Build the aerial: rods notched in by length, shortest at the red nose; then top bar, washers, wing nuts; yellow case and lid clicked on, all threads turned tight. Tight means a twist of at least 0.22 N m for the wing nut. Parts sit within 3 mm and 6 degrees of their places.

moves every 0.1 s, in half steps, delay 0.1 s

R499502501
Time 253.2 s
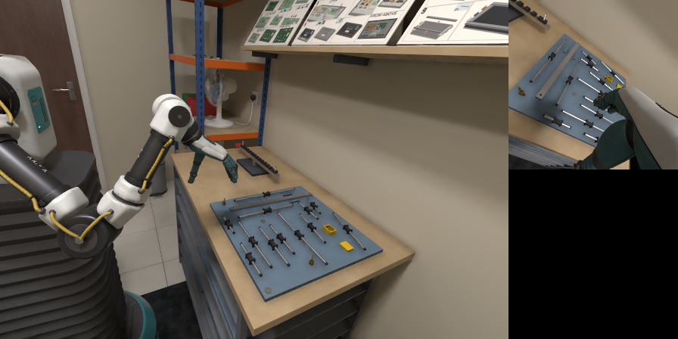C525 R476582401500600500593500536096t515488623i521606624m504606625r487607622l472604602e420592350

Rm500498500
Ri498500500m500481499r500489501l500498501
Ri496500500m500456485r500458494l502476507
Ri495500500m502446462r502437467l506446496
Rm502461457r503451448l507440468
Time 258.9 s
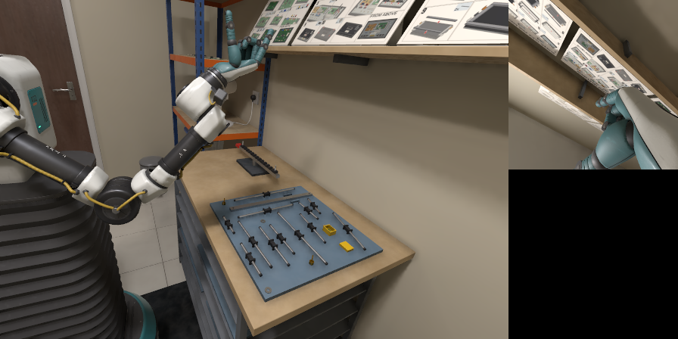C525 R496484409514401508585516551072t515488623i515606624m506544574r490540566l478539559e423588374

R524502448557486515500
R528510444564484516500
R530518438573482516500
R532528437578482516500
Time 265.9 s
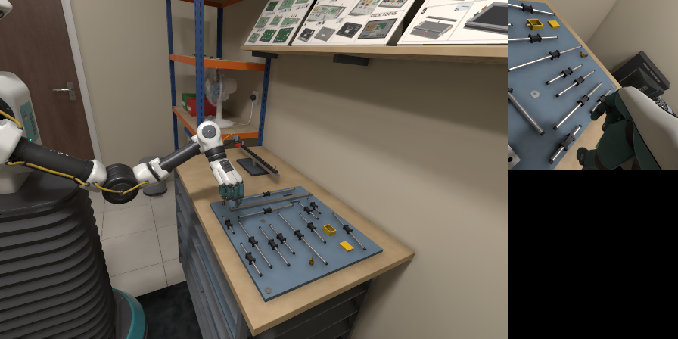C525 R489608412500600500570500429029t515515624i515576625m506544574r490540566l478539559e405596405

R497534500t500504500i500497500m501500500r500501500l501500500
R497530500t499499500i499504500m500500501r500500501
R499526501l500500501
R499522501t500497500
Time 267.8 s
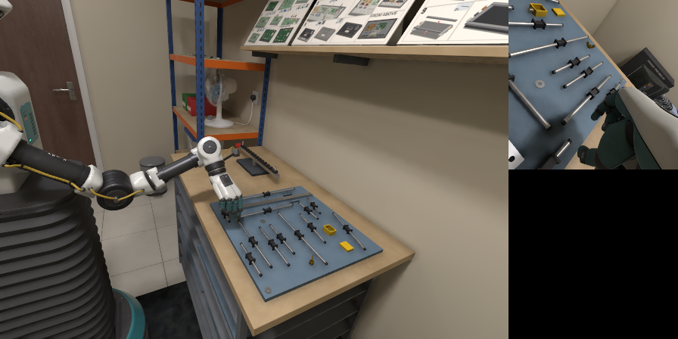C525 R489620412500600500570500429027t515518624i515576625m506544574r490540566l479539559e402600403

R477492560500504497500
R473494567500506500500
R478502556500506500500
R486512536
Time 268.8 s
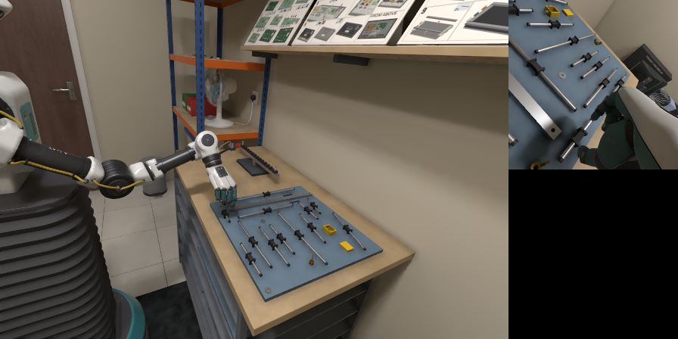C525 R484620427501600500567499426027t515518624i515576625m506544574r490540566l479539559e398596412

R497512500500492500500
R499514499500492500500
R500512500500492500500
R500512500500492500500
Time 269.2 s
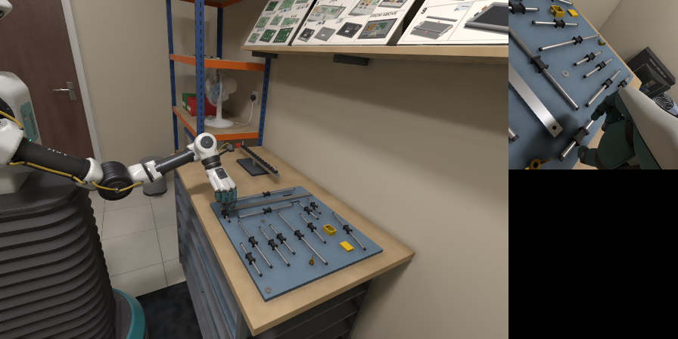C525 R484622427500600500570500429027t515518624i515576625m506544574r490540566l479539559e397598412

R497512500500490500500
R497514500500490500500
R497514500500492500500
R499512499500492500500
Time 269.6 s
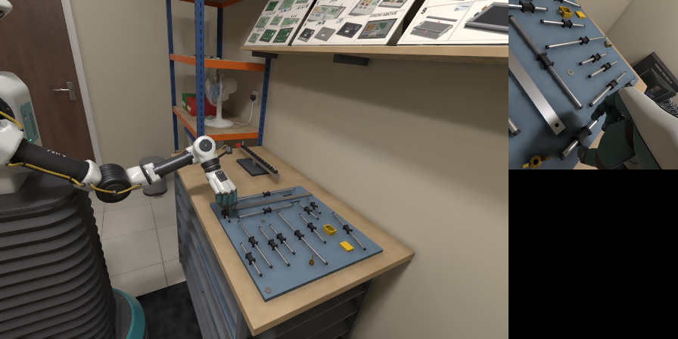C525 R484624427500600500575500434027t515518624i515576625m506544574r490540566l479539559e396600411

R499512499500492500500
R499514499500492500500
R497514500
R499514501
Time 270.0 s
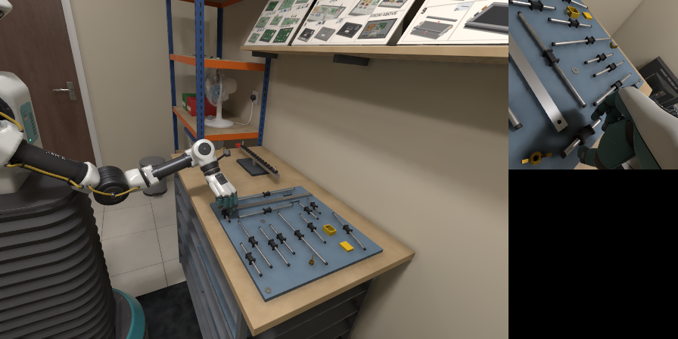C525 R484627426500600500578500438027t515518624i515576625m506544574r490540566l479539559e395601410

R499512501
R497514500
R497512500
R497514500
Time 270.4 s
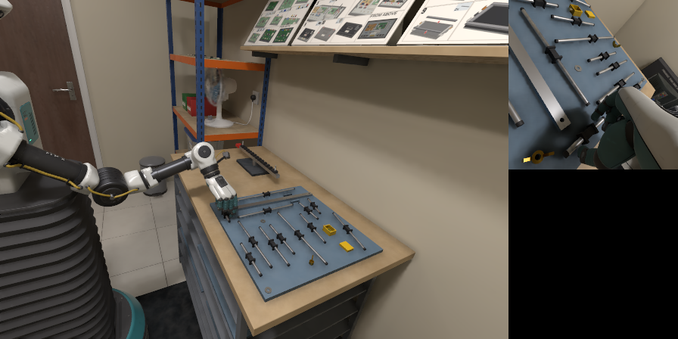C525 R484629426500600500579500439027t515518624i515576625m506544574r490540566l479539559e394602409

R500514500
R499514499
R497500500
hold
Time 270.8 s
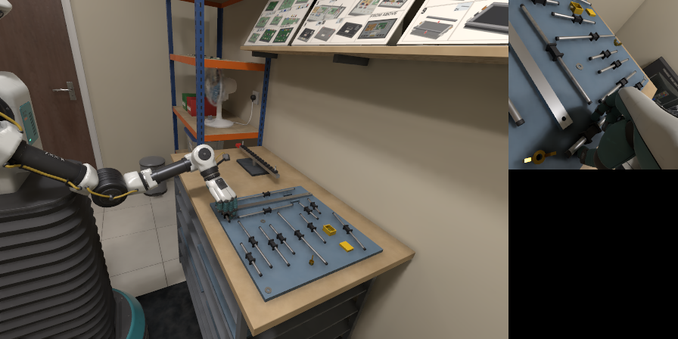C525 R484631426500600500579500438028t515517624i515576625m506544574r490540566l479539559e394602409

Ri500500501
R499502501
hold
hold
R500498500500508500500
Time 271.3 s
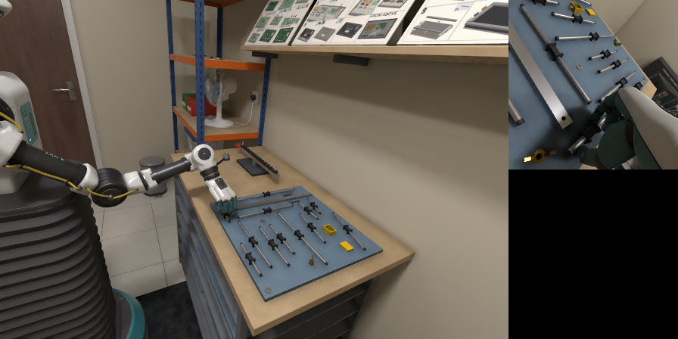C525 R484631426500600500579500438027t515517624i515576626m506544574r490540566l479539559e394602409

R500494500501518501500i500500499
R499492501500524500500
R499490501500524500500
R497494500500516500500
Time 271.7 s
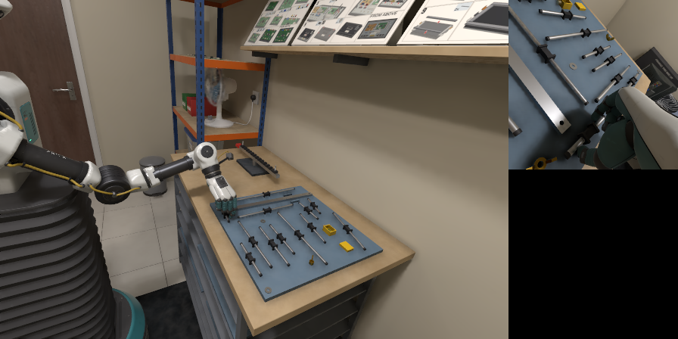C525 R484630426500600500571500429027t515517624i515576625m506544574r490540566l479539559e396600410

hold
hold
hold
Rt500505500i500496500
hold
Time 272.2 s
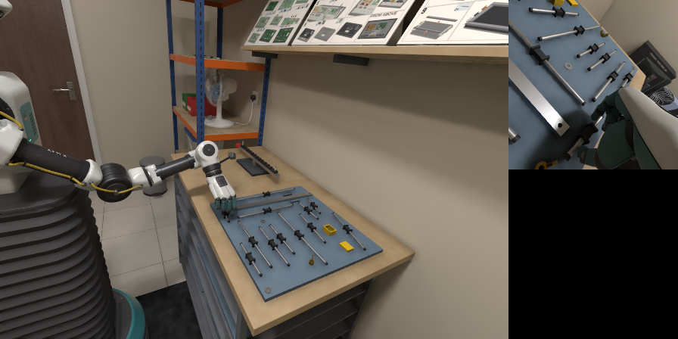C525 R484629426500600500567500426027t515518624i515576625m506544574r490540566l479539559e397599411

Rt500505500
Rt500504500i500496500
Rt500504500
Rt500504500i500497500
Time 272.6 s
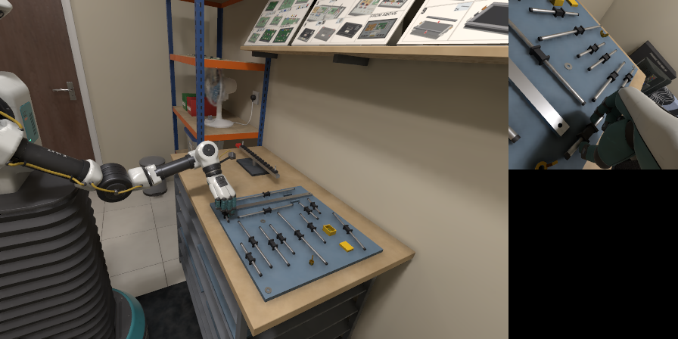C525 R484629426500600500567500426019t515524624i515571625m506543574r490540566l479539559e397599411

Rt500504500i500497500
Rt500502500i500498500r500500499
Rt501506499i501494499m500500498r500500498l500500499
Rt501510497i501490497m500500497r500500497l500500497
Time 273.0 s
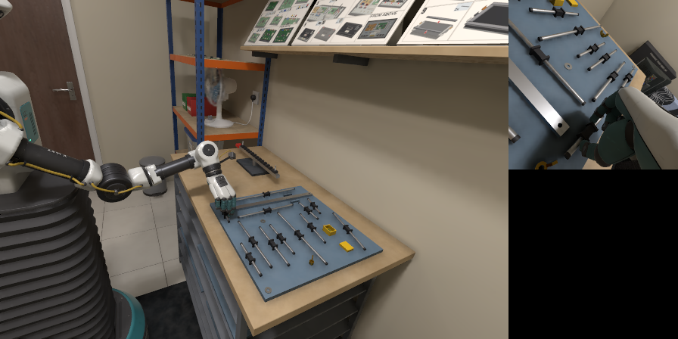C525 R484629426500600500567500426016t515526625i515570625m506543574r490540566l479539559e397599411

Ri501490498m500500497r500500497l501500497
Rt501511497i501489498m500500497r500500497
Rt500507499i500493499m500500497r500500497l501501498
Rt500504499i500495499m500500497r500500497l500500498
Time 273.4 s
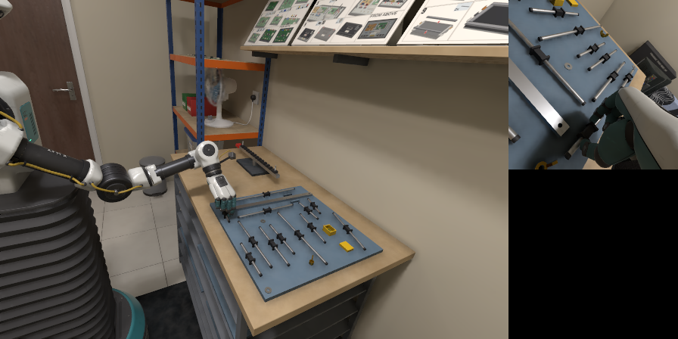C525 R484629426500600500567500426014t515527624i515569625m506544570r490540562l479539556e397599411

Rm500500497l500500498
Rr499501498l500501499
Ri501496499
hold
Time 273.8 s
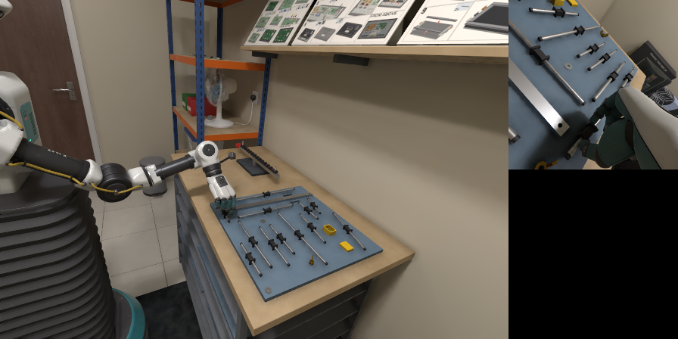C525 R484629426500600500567500426015t515526624i515569625m506544567r490540559l479540554e397599411

hold
hold
R499494501
R499484501
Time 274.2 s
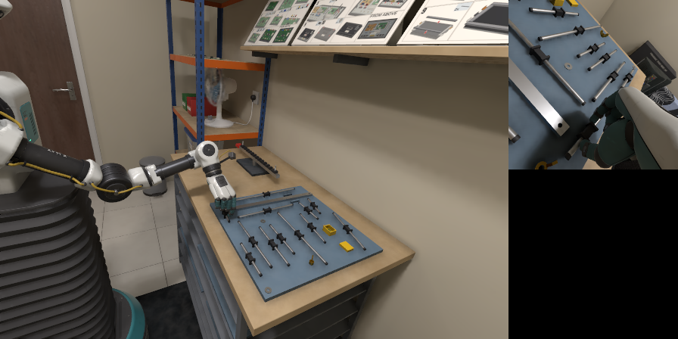C525 R484629426500600500567500426015t515526624i515569625m506544567r490541559l479541554e397599411

R503468500500494500500
R508454500500488500500
R514438500500478500500
R518428501500470500500
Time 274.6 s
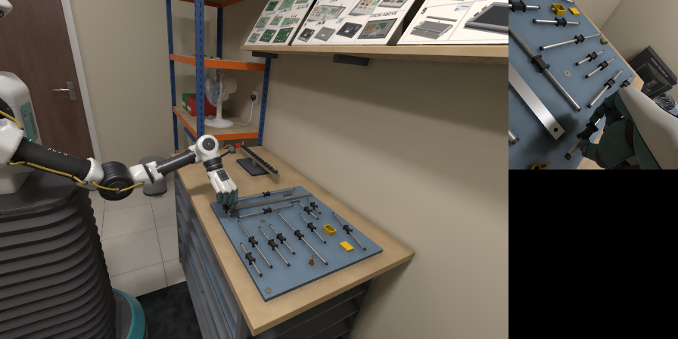C525 R486621426499600500571501430015t515526624i515569625m506544567r490541559l479541554e398597411

R524426501500466500500
R524428501501466499500
R518442501501472499500
R513458501500480500500
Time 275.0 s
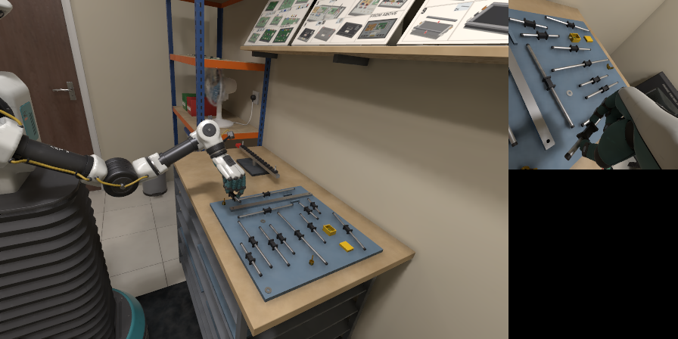C525 R491607427500600501586501448015t515526624i515569625m506544567r490541559l479541554e402594411

R506482500
hold
hold
hold
B502500502
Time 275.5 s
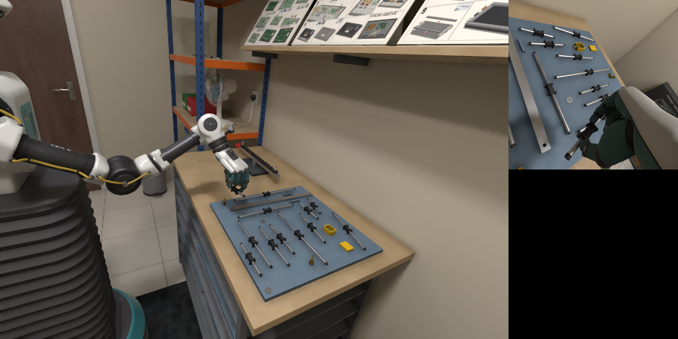C525 R492603426499600500588501453015t515526624i515569625m506544567r490541559l479541554e405591411

B506501509
B513502520
B521503531
R502502504 B528504540
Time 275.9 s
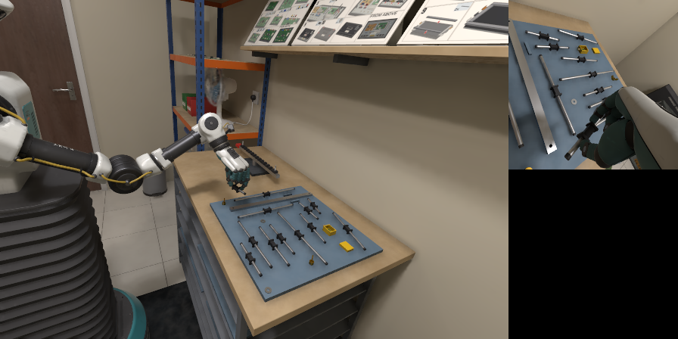C525 R493603432499600501590501456015t515526624i515569625m506544567r490541559l479541554e406591414

B534506549
B539507556
B542508562
B544509566
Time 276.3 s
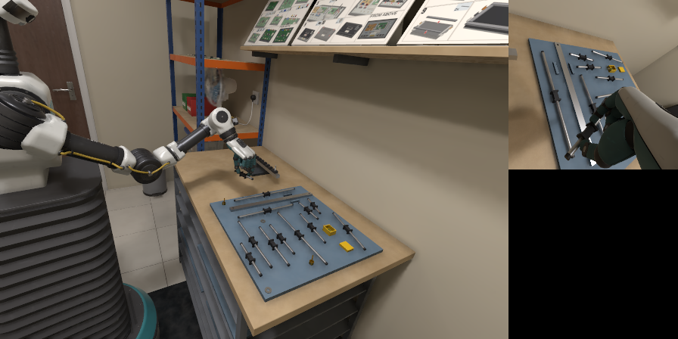C525 R498603462499600501595501468015t515526624i515569625m506544567r490541559l479541554e415591433

B547509570
B547509570
B548509570
B546509567
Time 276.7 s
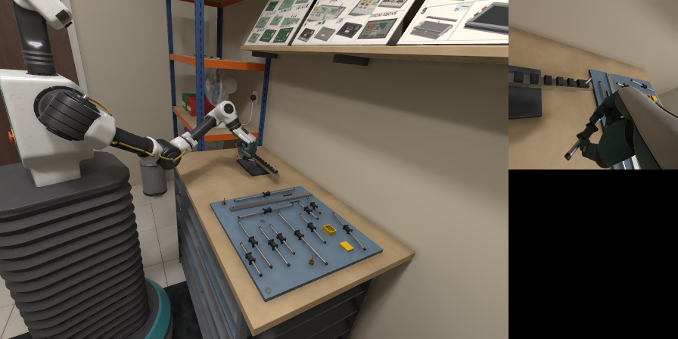C525 R499603506499600500599501487015t515526624i515569625m506544567r490541559l479541554e422591461

B542508562
R494498497501500499500 B538507557
B533506548
R497500497 B527504540
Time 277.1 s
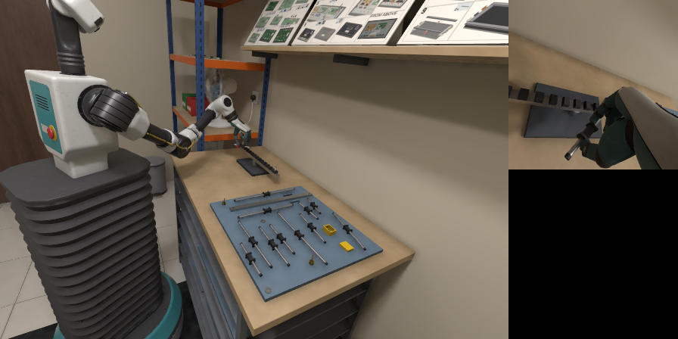C525 R491603546499600500600501505015t515526624i515569625m506544567r490541559l479541554e424591488

B520503530
B513501520
Rt501504500r500501500 B506500509
hold
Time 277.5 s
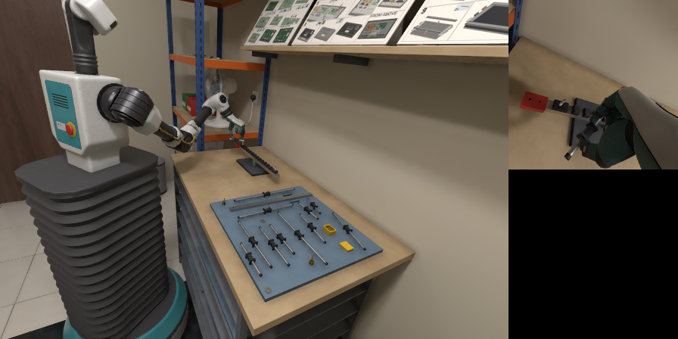C525 R483603568500600500599500514015t515526624i515569625m506544567r490541559l479541554e423592502

hold
hold
hold
hold
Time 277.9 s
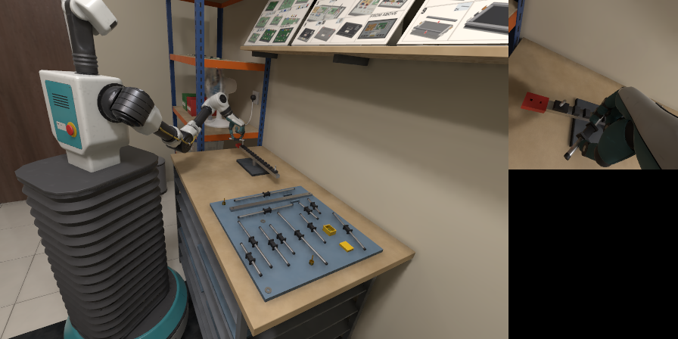C525 R484603567500600500599500514016t515526625i515569625m506544567r490541559l479541554e423592502

hold
hold
R509506503500486500500
R517510511500474500500
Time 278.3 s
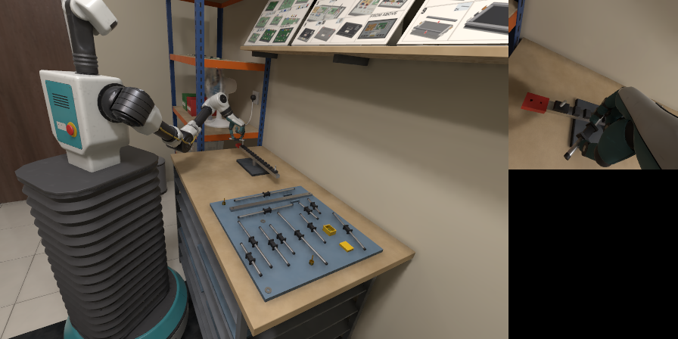C525 R484603567500600500599500515016t515526625i515569625m506544567r490541559l479541554e423592502

R523514513500466500500
R523512513501464499500
R523514513501462499500t501505499
R523514513501462501500
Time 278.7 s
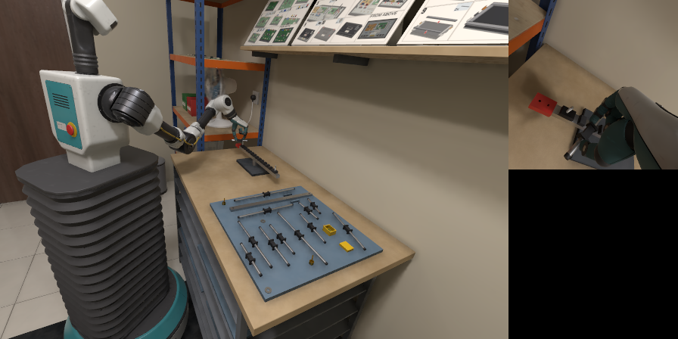C525 R488605571500600500592500538016t515526625i515569625m506544567r490541559l479541554e427593500

R522514515501462501500i500495500
R522514515501464499500t500507498i500494499m500501499
R520516513501464499500t500505499i500495499r500501499l500500499
R520516513500464500500t500504499
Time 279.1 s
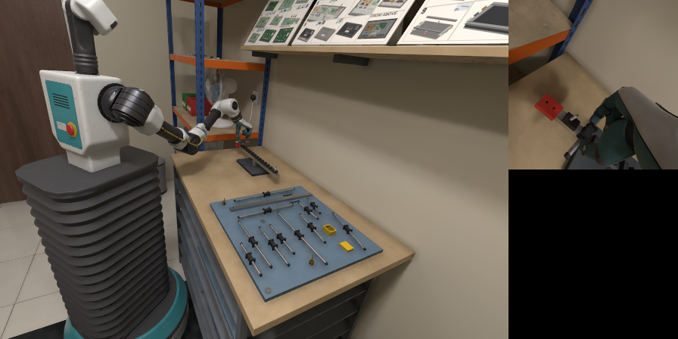C525 R493608574500600500579500561015t516527624i515569625m506544566r490542559l479541554e432593499

R519520509501470501500
R514522505503478500500t501505499i501494499
Ri501495499
R501506499t500505499l500500501
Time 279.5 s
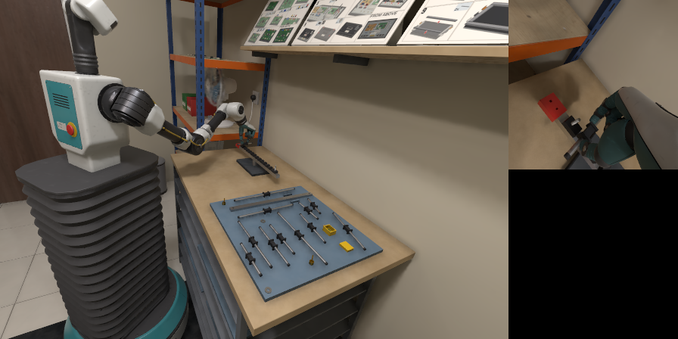C525 R496612577500600500566500575016t516526624i515569625m506545566r490542559l478541553e437593497

R500502497500500500500m500500501r500499501
hold
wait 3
R504500496
hold
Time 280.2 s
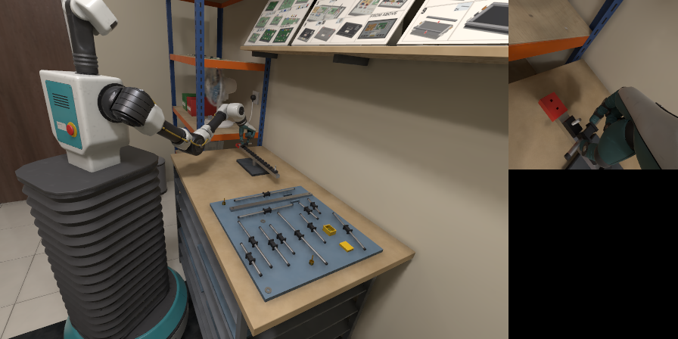C525 R496612577500600500566500575016t515526624i515569625m506544567r490541559l478541554e437593497

hold
hold
R497502494500500503500
R494502495499502504500
R494502495499502504500
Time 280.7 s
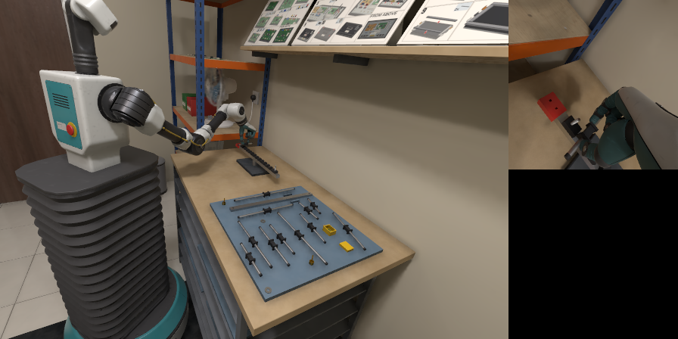C525 R496612577500600500566500575016t515526624i515569625m506544567r490541559l478541554e438593497

hold
hold
hold
R501502496501502501500
R503506497502502504500
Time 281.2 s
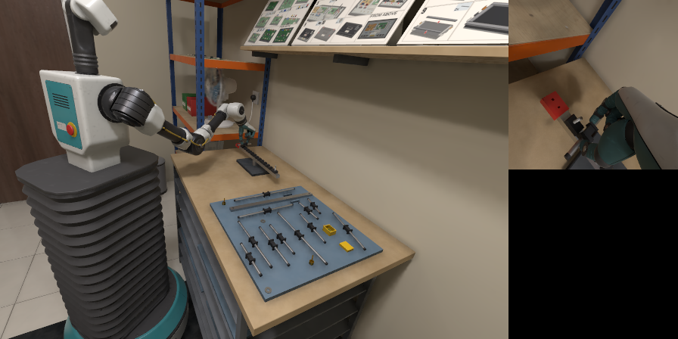C525 R495612576498600499567502575016t515526624i515569625m506544567r490541559l478541554e438593497

R503510497
R503510497
R501512496
R501514496
